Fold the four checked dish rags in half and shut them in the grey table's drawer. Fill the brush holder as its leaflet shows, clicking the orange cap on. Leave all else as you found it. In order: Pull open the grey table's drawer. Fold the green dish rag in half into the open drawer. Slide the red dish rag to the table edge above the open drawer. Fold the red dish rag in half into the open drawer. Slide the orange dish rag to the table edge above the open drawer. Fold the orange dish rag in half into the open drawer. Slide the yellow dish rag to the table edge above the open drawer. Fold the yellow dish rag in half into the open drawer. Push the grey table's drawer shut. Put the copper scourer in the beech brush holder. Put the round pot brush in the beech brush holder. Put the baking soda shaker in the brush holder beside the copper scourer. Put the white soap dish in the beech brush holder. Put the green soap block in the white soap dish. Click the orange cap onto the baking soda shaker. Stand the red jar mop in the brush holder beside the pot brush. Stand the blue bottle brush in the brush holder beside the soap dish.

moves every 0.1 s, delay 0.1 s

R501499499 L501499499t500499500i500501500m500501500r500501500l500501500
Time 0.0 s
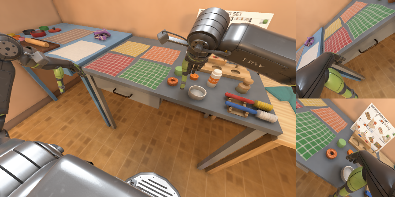C547 R542567342500600500538500593096t515488623i521606624m504606625r487607622l472604602e597535280 L419578348499600500463500407096t515512623i521394624m504394625r487393622l472396602e384581279 E522547

L503501499502500499500t500489501i500512501m500512500r500512500l500509505
L506504500504500498500t500488501i500514501r500512500l500508504
L510507501507500497500t500486501i500513500m500512500r500512500
L513510501510500496500t500487500i500512500m500512500r500512500l501511503
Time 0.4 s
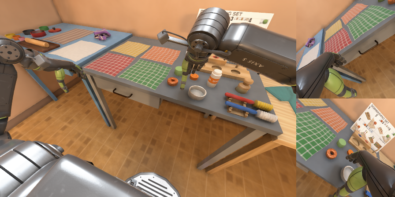C547 R542567342500600500538500593096t515488623i521606624m504606625r487607622l472604602e597535280 L421580349501600504463504407080t515501624i521407625m504405625r487405622l472405607e385583278 E522547

L516513501512501495500t500488500i500512500m500512500r500512500l500512502
L518515501513501494500t500495500i500505500m500510500r500510500l500505501
L519516502514501494500t500496500i500504500m500505500r500505500
L520516502515500494500t500499500i500501500m500500499r500503500l500501499
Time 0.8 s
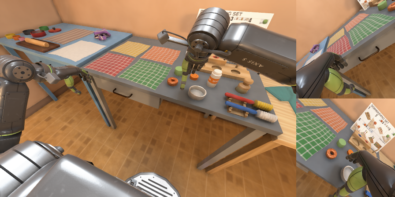C547 R542567342500600500538500593096t515488623i521606624m504606625r487607622l472604602e597535280 L428586350509597522463523410056t515489624i521419625m504419625r488418622l473416610e390596273 E522547

L520516502515500494500t501487498i500508499m500502499
L519516502514501494500t500499500i500501500m500501500
L519517502514501494500t500487498i500507499m500506500
L519517502515501493500t499504501i500497501m500500501
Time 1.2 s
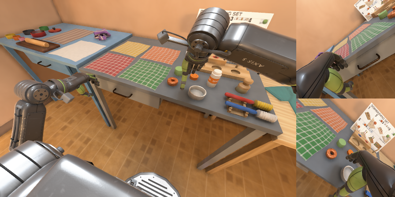C547 R542567342500600500538500593096t515488623i521606624m504606625r487607622l472604602e597535280 L436593352518589541465545418046t516483624i521423625m504420625r488420622l473418609e400611263 E522547

L519517503515501493500
L519517503514500494500m500498500
L520518503514500494500
L520518503515501494500
